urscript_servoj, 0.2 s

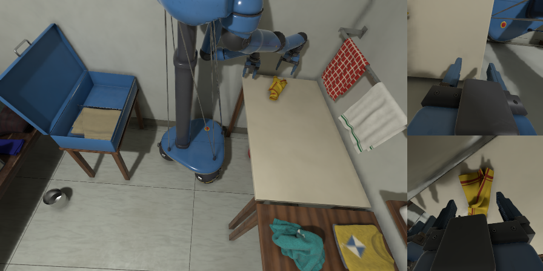R joints -44 63 20 0 -83 -26, 550 234 397, 0 0 -100, 94 -34 0, 94. L joints 0 -18 130 0 -112 -96, 311 217 334, 0 0 -100, -100 9 0, 60. Torso joints 666. Base. Camera -56 -966 1215, 6 58 -81, 99 3 10
servoj([-0.7635, 1.0973, 0.3489, -0.0017, -1.4472, -0.4549]) # right
rq_move(0) # right
servoj([0.0038, -0.3162, 2.2705, -0.0030, -1.9529, -1.6678]) # left
rq_move(93) # left
set_torso([0.666])
set_base([0.000, 0.000, 0.0000])

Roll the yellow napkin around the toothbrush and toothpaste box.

servoj([-0.7530, 0.9562, 0.6331, -0.0015, -1.5913, -0.4568]) # right
servoj([0.0025, -0.3174, 2.2706, -0.0034, -1.9519, -1.6667]) # left
set_base([0.000, 0.000, -0.0001])
